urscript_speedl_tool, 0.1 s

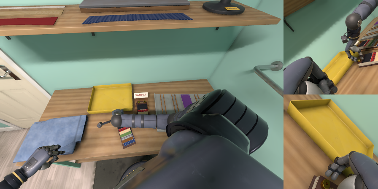R -178 743 345, 1 100 0, -33 0 95, 32, tips 15 23 124, 24 70 125, 7 71 125, -10 41 60, -22 40 54. L -400 605 104, 22 87 44, -40 50 -77, 0, tips 21 -44 80, 18 -48 125, 6 -44 75, -10 -40 66, -22 -38 60. Base. Head -42 52. Camera 795, 0 79 62, 100 0 0

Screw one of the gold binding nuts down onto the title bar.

speedl(in_tool([0.003, 0.008, -0.007, 0.01, -0.03, -1.88]), a=5) # right
rq_move(170) # right
set_thumb([0.000, 0.000, 0.000]) # right
set_index([0.000, 0.000, 0.000]) # right
set_middle([0.000, 0.000, 0.000]) # right
set_ring([0.000, 0.013, 0.032]) # right
set_little([0.000, 0.000, 0.000]) # right
speedl(in_tool([0.000, 0.000, 0.000, 0.00, 0.00, 0.00]), a=5) # left
rq_move(255) # left
set_thumb([0.000, 0.000, 0.000]) # left
set_index([0.000, 0.000, 0.000]) # left
set_middle([0.000, 0.000, 0.000]) # left
set_ring([0.000, 0.000, 0.000]) # left
set_little([0.000, 0.000, 0.000]) # left
set_base([0.000, 0.000, 0.00])
set_head([0.00, 0.00])
